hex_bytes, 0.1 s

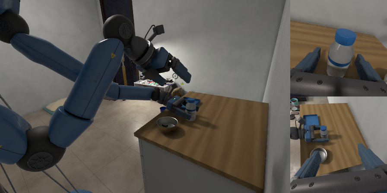R 82 128 464, 64 67 38, 68 -25 -69, 94. L 204 347 634, 75 26 -61, -63 0 -77, 89. Camera 386, -3 36 93, 100 8 0

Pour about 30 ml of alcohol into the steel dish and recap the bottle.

80080080080080080000C800800800800800800000
